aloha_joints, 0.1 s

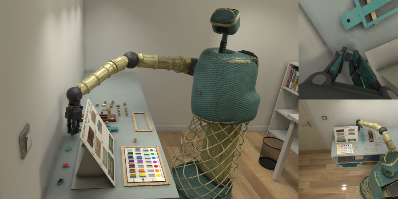R joints 99 12 52 47 -60 -69 3, 1021 -134 46, 5 -3 -100, -41 91 -5, 18. Torso joints 611. Base. Camera 1333 1163 799, -50 -78 -37, -86 50 9
[1.724, 0.208, 0.900, 0.812, -1.048, -1.207, 0.053, 0.16, 0.611, 0.000, 0.000, 0.000]

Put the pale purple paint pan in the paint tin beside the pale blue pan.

[1.760, 0.210, 0.893, 0.823, -1.029, -1.231, 0.076, 0.00, 0.611, 0.000, 0.000, 0.000]
